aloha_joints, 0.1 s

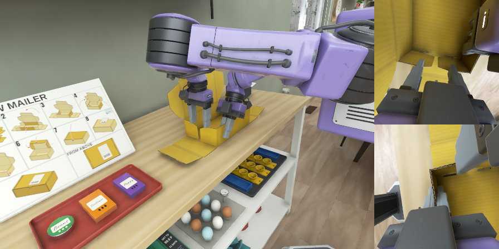R joints 71 18 91 95 -81 -69 0, 431 112 35, -2 49 -87, 100 6 1, 7. L joints 105 40 65 100 -56 -86 -5, 505 159 86, 1 0 -100, -100 -5 -1, 55. Torso joints 758. Base. Camera -8 668 423, 68 -59 -43, -69 -72 -10
[1.839, 0.698, 1.128, 1.754, -0.980, -1.507, -0.091, 0.59, 1.247, 0.316, 1.583, 1.664, -1.410, -1.200, 0.006, 0.08, 0.758, 0.000, 0.000, 0.000]

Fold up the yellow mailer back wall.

[1.824, 0.691, 1.129, 1.727, -0.971, -1.507, -0.112, 0.59, 1.232, 0.302, 1.580, 1.632, -1.401, -1.195, -0.021, 0.00, 0.757, 0.000, 0.000, 0.000]
